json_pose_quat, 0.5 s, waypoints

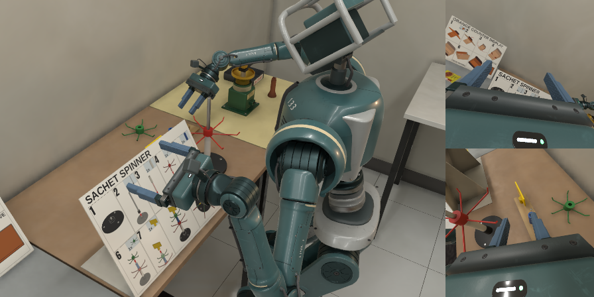R 529 -216 152, 31 72 -62, 92 -40 -1, 45. L 338 416 404, 98 -16 -7, -13 -95 29, 110. Base. Camera -36 1087 1004, 25 -77 -58, -94 -34 5
{"right": {"position": [0.529, -0.216, 0.152], "rotation": [0.243, -0.752, -0.493, -0.364], "gripper": 0.045}, "left": {"position": [0.338, 0.416, 0.404], "rotation": [0.153, 0.730, 0.048, 0.664], "gripper": 0.110}, "base": [0.000, 0.000, 0.000]}

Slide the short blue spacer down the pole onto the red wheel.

{"right": {"position": [0.570, -0.192, 0.062], "rotation": [0.216, -0.780, -0.451, -0.377], "gripper": 0.044}}
